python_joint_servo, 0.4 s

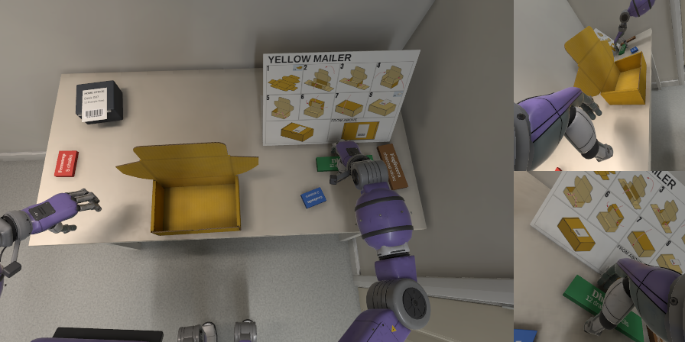R joints 81 56 -50 67 64 -51 7, 629 -429 823, 0 0 -100, 100 -2 0, 70, tips 15 4 125, 21 89 126, 4 89 126, -13 90 122. L joints 51 59 -4 112 85 -79 -24, 477 277 949, 6 -6 -100, -64 76 -9, 59, tips 15 -10 124, 21 -84 125, 4 -84 125, -12 -85 122. Torso joints 389. Base. Camera 315 -144 1721, 32 -3 -95, -6 -100 1
right.servo_j([1.405, 0.972, -0.878, 1.172, 1.123, -0.884, 0.122])
right.gripper.move(0.070)
right.move_thumb(0.015, 0.004, 0.125)
right.move_index(0.021, 0.089, 0.126)
right.move_middle(0.004, 0.089, 0.126)
right.move_ring(-0.013, 0.090, 0.122)
left.servo_j([0.892, 1.024, -0.072, 1.954, 1.488, -1.383, -0.413])
left.gripper.move(0.059)
left.move_thumb(0.015, -0.010, 0.124)
left.move_index(0.021, -0.084, 0.125)
left.move_middle(0.004, -0.084, 0.125)
left.move_ring(-0.012, -0.085, 0.122)
torso.move(0.389)
base.move(0.000, 0.000, 0.000)

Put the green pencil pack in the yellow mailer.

right.servo_j([1.394, 0.962, -0.879, 1.155, 1.120, -0.865, 0.116])
right.gripper.move(0.067)
right.move_thumb(0.015, 0.006, 0.125)
right.move_index(0.021, 0.088, 0.126)
right.move_middle(0.004, 0.086, 0.126)
right.move_ring(-0.013, 0.088, 0.122)
left.servo_j([0.892, 1.024, -0.073, 1.953, 1.488, -1.383, -0.413])
left.gripper.move(0.060)
left.move_thumb(0.015, -0.009, 0.124)
